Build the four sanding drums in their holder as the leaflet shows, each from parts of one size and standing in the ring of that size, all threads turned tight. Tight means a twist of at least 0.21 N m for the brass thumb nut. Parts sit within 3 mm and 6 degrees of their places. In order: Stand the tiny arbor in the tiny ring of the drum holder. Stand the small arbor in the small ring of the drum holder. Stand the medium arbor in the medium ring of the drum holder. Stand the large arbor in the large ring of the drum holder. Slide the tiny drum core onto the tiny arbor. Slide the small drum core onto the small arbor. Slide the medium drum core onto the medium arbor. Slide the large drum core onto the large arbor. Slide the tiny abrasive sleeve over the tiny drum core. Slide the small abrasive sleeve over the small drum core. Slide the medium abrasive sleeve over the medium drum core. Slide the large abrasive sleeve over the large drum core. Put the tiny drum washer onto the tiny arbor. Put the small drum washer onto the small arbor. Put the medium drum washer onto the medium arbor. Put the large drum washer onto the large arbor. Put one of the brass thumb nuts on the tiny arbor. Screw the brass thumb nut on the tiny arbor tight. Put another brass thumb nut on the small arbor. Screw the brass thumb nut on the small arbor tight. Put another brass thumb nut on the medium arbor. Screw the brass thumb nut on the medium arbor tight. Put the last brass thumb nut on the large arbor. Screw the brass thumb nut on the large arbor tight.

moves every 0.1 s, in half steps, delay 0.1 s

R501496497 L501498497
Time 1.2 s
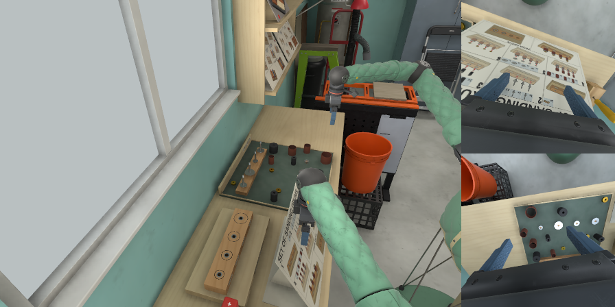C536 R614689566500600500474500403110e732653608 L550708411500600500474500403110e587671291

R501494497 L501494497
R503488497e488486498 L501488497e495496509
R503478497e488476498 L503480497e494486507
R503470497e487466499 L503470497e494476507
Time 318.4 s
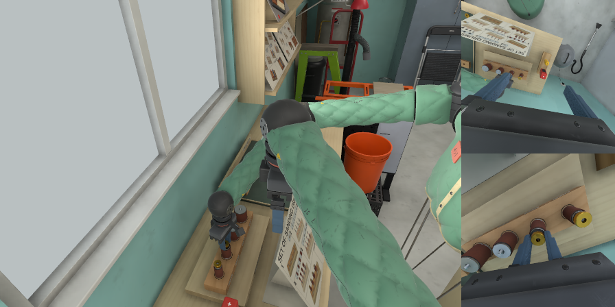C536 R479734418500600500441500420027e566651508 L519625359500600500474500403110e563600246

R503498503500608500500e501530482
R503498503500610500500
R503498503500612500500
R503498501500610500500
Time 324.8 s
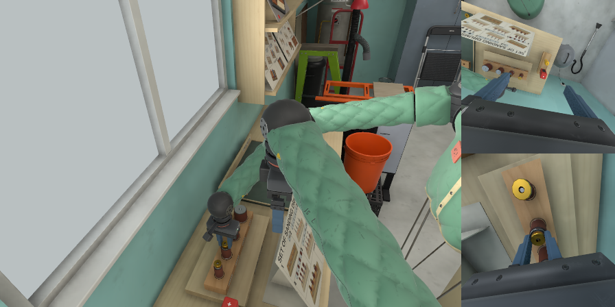C536 R479734418500600500411500546027e567657508 L519625359500600500474500403110e563600246

R503496501501610502500
R503496501501612502500
R503496503500610500500
R503496503500610500500
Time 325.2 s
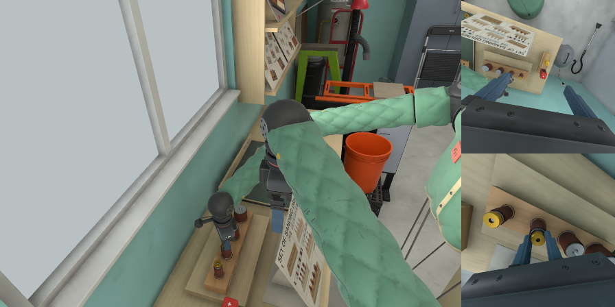C536 R479734418500600500475500597027e569661508 L519625359500600500474500403110e563600246

R503496503500610500500
R503496501500612500500e504536474
R503496501500612500500
R503496501500596500500
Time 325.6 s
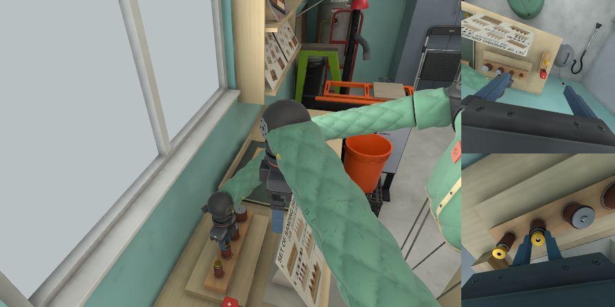C536 R479734418500600500555500583027e571667507 L519625359500600500474500403110e563600246

R503498503500556500500
R503496503500520500500
hold
hold
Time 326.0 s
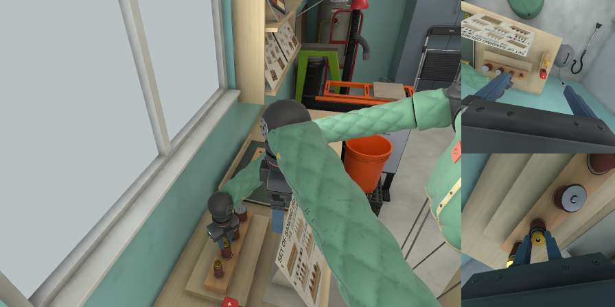C536 R479734418501600500581500559027e572670506 L519625359500600500474500403110e563600246

R503496503500510500500
R503496503500522500500
R503496501500528500500
R503496501500530500500
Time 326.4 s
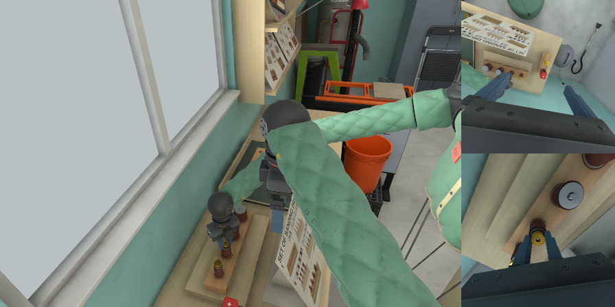C536 R479734418501600500587500550027e572671506 L519625359500600500474500403110e563600246

R503496503500528500500
R503496503500526500500
R503496501500496500500
hold
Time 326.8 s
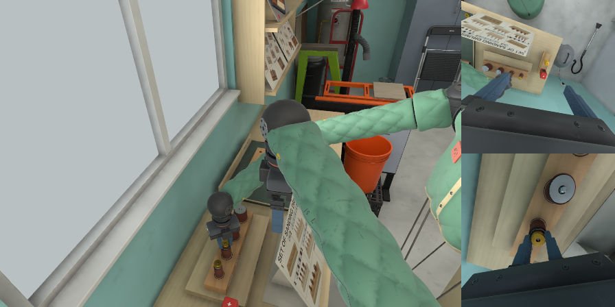C536 R479734418501600500594499535027e572672505 L519625359500600500474500403110e563600246

R504496500500496500500
hold
hold
R503496501500516500500
